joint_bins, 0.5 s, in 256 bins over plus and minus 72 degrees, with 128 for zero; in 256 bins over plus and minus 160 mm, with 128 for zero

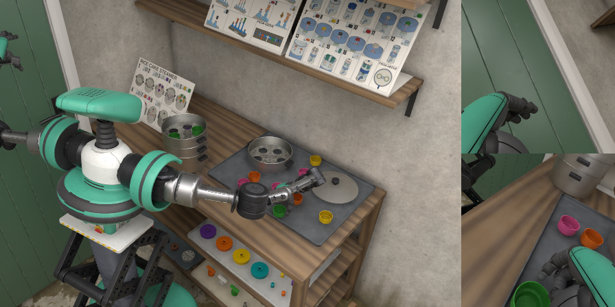R joints 87 77 -94 62 131 -91 -93, 408 -497 842, -23 4 -97, 20 98 -1, 40, tips 15 9 124, 15 85 125, 7 44 74, -10 40 66, -22 39 60. L joints 127 108 -17 125 82 -107 36, 149 471 1383, 72 30 -62, -44 -49 -75, 96, tips 15 12 123, 21 -106 124, 4 -106 125, -13 -107 122, -28 -104 102. Torso joints 217. Base. Camera -699 -896 2052, 68 38 -63, 49 -87 0

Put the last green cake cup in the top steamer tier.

126 127 128 126 129 129 127 107 128 128 128 128 128 128 128 128 128 128 128 128 128 128 128 128 128 128 128 128 128 128 255 128 128 128 128 128 128 128 128 128 128 128 128 128 128 128 128 128 128 128
